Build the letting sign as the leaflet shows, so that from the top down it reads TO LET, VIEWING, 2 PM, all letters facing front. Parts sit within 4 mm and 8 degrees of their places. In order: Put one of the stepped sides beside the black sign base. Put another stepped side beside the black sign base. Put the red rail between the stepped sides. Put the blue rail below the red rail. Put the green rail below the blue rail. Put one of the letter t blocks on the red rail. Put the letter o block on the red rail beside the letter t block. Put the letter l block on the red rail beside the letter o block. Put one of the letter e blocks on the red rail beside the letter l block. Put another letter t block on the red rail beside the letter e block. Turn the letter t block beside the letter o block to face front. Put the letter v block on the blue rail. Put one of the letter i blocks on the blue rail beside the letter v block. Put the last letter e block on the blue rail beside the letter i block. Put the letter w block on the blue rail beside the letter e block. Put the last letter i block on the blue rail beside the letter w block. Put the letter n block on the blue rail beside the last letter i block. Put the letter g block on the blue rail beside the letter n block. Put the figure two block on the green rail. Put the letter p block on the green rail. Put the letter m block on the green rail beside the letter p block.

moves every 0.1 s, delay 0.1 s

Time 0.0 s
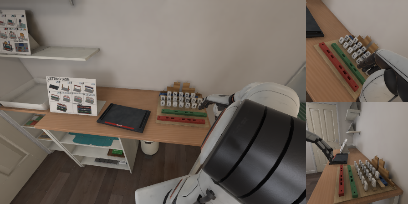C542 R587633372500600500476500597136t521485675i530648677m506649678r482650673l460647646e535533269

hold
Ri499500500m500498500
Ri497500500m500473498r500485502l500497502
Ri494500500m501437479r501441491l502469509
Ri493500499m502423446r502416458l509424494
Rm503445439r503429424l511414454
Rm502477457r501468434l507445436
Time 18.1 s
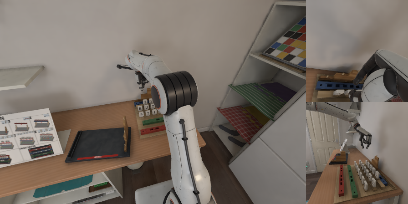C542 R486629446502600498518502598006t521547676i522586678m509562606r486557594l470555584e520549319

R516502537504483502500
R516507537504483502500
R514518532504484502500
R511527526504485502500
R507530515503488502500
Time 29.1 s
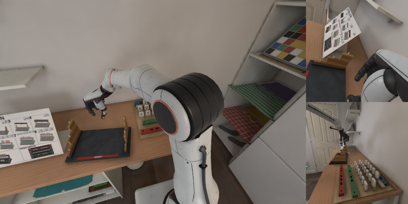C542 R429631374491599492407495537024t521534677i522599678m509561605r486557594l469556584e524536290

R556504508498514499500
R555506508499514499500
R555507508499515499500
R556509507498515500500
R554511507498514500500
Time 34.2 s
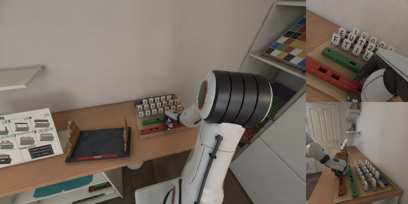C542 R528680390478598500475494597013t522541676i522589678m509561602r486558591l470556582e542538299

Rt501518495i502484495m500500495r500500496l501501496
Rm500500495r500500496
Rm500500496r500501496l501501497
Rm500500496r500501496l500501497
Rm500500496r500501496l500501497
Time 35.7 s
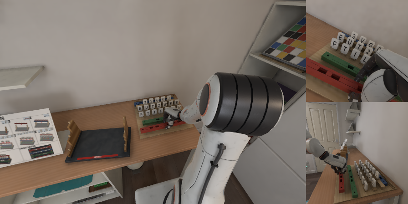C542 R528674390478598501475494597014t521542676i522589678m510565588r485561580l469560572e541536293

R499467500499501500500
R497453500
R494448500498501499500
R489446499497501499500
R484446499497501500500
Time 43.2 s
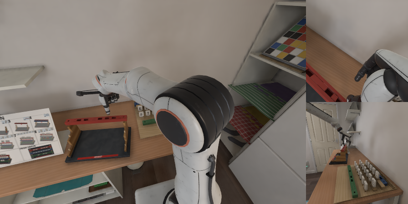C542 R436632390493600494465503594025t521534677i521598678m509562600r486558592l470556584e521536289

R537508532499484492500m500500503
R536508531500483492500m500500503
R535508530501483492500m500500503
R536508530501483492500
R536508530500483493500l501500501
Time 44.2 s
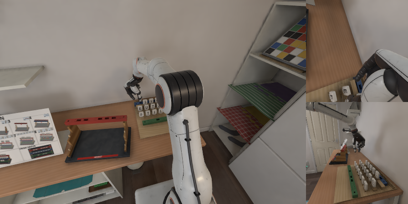C542 R478642426526596499418523552024t521534677i521598678m509562605r486557594l470556585e522549319

R537509530500483494500
R538509532500483494500
R539509532501483494500
R541510533501483494500
R541510533500484495500
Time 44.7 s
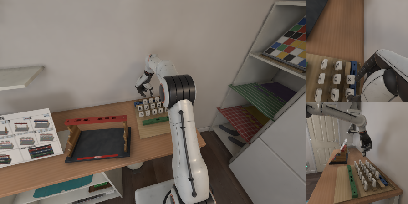C542 R497647442534593509409531526024t521534677i521598678m509562605r486557594l470556585e525559332

R540513533500485495500
R539516532500485495500
R533520527500488495500
R525522520500491496500
R519523515500492496500
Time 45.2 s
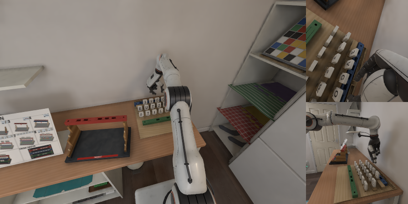C542 R517655460538591519408539500024t521534677i521598678m509562605r486557594l470556585e531583350

R512524510500493496500
R506523504500495497500
R501512500
R500502499
hold
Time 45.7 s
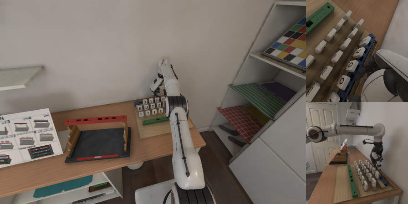C542 R523667465540589522410543490024t521534677i521598678m509562605r486557594l470556585e532599356

hold
hold
hold
R499499498
hold
R499498498
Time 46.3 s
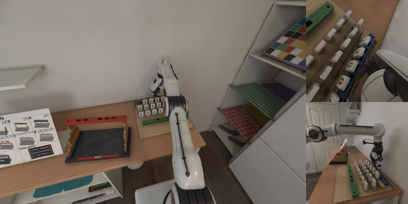C542 R523666465540589522410543490024t521534677i521598678m509562605r486557594l470556585e532599356

hold
R500499498
hold
R501501498
R501503497
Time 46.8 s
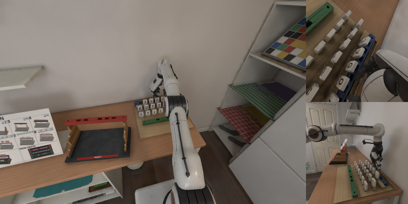C542 R523666465540589522410543490024t521534677i521598678m509562605r486557594l470556585e532598356

R501505497
R501505498
R502504498
R502504497
R501504497
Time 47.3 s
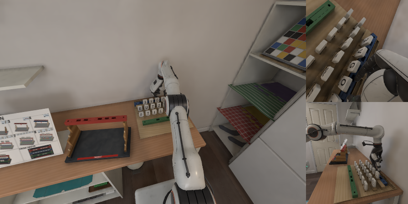C542 R523669464540589522410543490024t521534677i521598678m509562605r486557594l470556585e532595355

R501504498500500500500
R501505498
R501505498
R500504498
R500504498
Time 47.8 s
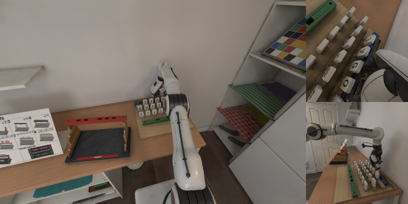C542 R524672464541589522410543490024t521534677i521598678m509562605r486557594l470556585e532595355

R500505498
R501499499
Ri500502500
Ri500502500
R500499498i500501500
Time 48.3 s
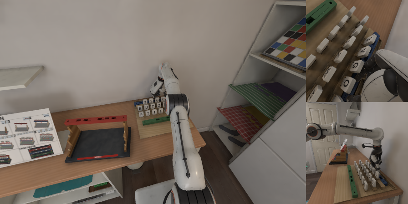C542 R524673464540589522410543490024t521534677i521598678m509562605r486557594l470556585e532595355

hold
hold
R495500498
R490501497
R483500495500501499500
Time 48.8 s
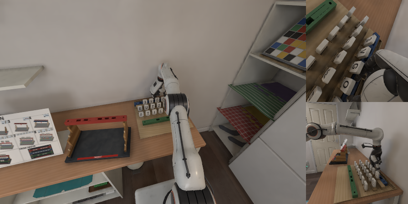C542 R522673463540589522410543490024t521534677i522597678m509562605r486557594l470556585e531594355

R478499493
R474499492500500500500
R473499492i499502500
R473499492i499502500
R472499491i499503500
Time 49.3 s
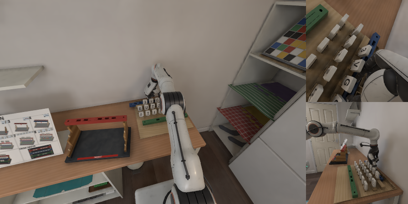C542 R508673460541588521411544490024t521534677i521597678m509562605r486557594l470556585e525590352

R473499492
R473499492
R473499493
R472499492
R473499492i499502501
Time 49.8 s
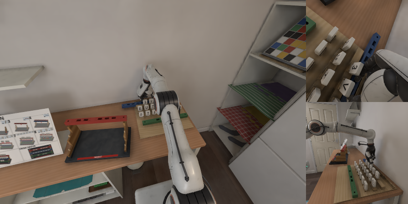C542 R493673456541588522411544491024t521534677i521598678m509562605r486557594l470556585e518588350

R473499492
R475499493
R477500493i500502500
R482500494
R488498496
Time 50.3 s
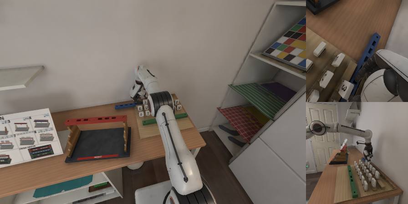C542 R481673453541588522411544490024t521534677i521598678m509562605r486557594l470556585e513588349

R495491498
R500482499502502501500
R502473499504507503500i500499500
R501468498506511504500
R500466498507514504500
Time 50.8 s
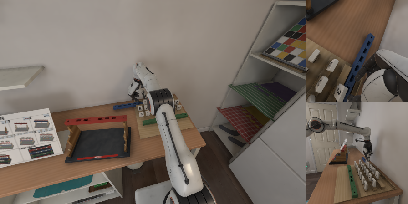C542 R479663452541589522409542501025t521534677i521599678m509562605r486557594l470556585e513579345

R497467497507515504500
R494471495507515505500
R491474492506516505500
R488476491506516505500
R486478490506516504500
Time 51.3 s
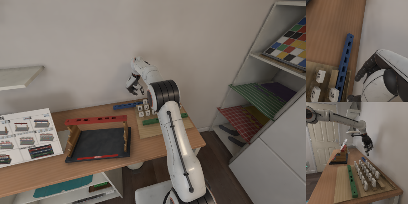C542 R474648450539590521411531533025t521534677i521599678m509562605r486557594l470556585e514564334

R486480490505516504500
R486481491505515505500
R487483491505515505500
R488487490505516505500
R490499492505516506500
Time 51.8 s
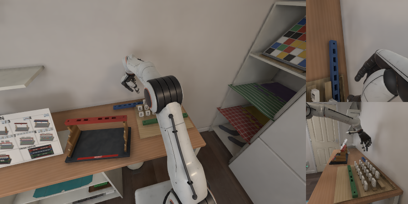C542 R466639445537591517424519562025t521534677i521599678m509562605r486557594l470556585e513555324

R494513495504516506500
R498522497504516506500
R500523498505516506500
R501523497506515507500
R501525497506515507500
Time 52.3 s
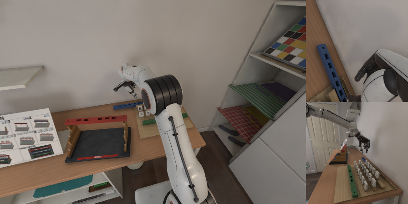C542 R464648443531594514442507581025t521534677i521599678m509562605r486557594l470556585e512554322

R501525498506514507500
R501526499506514507500
R502526498505513507500
R502526498505512507500
R502522498505510506500
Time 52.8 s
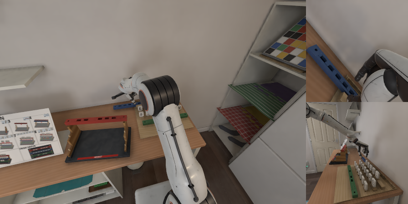C542 R464664443521596517468491594025t521534677i521599678m509562605r486557594l470556585e509555322

R501518498505507505500
R501511498503504503500
R501504499
hold
hold
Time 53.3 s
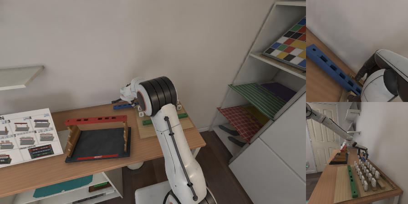C542 R464670443517597519475485596025t521534677i521599678m509562605r486557594l470556585e508556323

hold
hold
R502499500
R503499500
R503499500
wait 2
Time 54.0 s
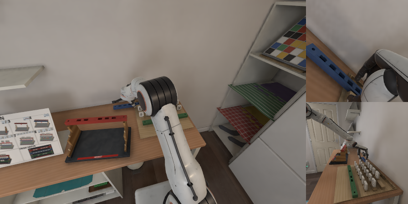C542 R464670443517597519475485596025t521534677i521599678m509562605r486557594l470556585e508556323

R501484499
R501467499501501501500
R501452500501500502500
R501449499499500502500
R502445500498500504500
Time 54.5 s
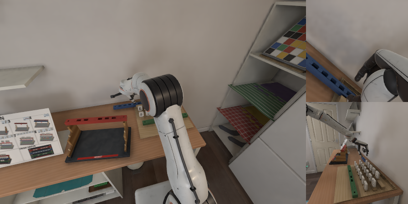C542 R464652443515597520476484596025t521534677i521599678m509562605r486557594l470556585e512550317

R502443500498500505500
R503443500499500505500
R502444500499500506500
R502444500498500506500
R502444500498500506500
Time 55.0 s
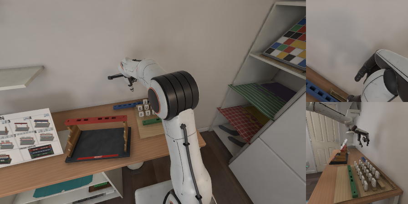C542 R464622443505598518478484596025t521534677i521599678m509562605r486557594l470556585e518544310

R502445501498500505500
R503450500499500505500
R502463500499500504500
R502476499499500503500
R501490500
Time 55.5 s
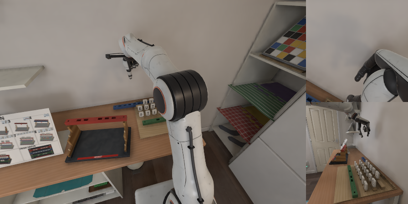C542 R464599443497599515479484596025t521534677i521599678m509562605r486557594l470556585e520543308

hold
hold
hold
hold
R502501499
R501505499e500507500
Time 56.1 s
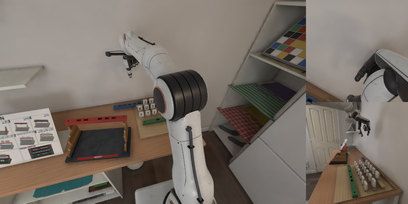C542 R464599443497599515479484596025t521534677i521599678m509562605r486557594l470556585e520543308

R501510499e500513500
R501515499e500518500
R501518499e500519500
R501523499e500520500
R501526499e500520500
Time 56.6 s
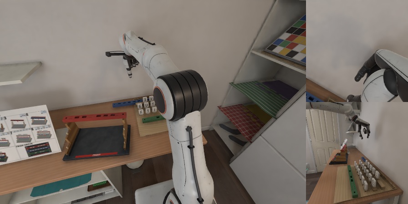C542 R464600443497599515479484596025t521534677i521599678m509562605r486557594l470556585e520543308

R501522499e500520500
R501519499e500520500
R501518499e500520500
R501518499e500520500
R501517499e500520500
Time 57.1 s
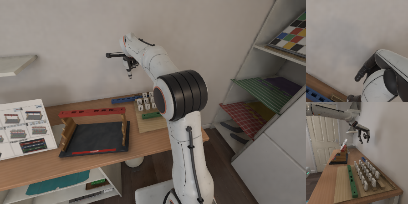C542 R464601443497599515479484596025t521534677i521599678m509562605r486557594l470556585e520543308

R502518499e500520500
R502519499e500520500
R501518499e500520500
R501519499e500520500
R501519499e500521500
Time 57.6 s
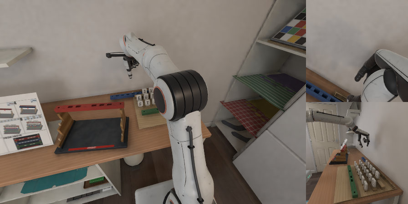C542 R464601443497599515479484596025t521534677i521599678m509562605r486557594l470556585e520543308

R501520499e500521500
R501519499e500521500
R501520499e500521500
R501519499e500521500
R501519499e500521500
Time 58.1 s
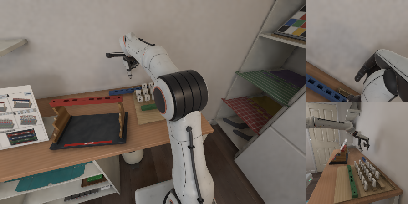C542 R464601443497599515479484596025t521534677i521599678m509562605r486557594l470556585e520543308

R501519499e500521500
R501520499e500521500
R501520500e500521501
R501519500e500521501
R501519499e500520500
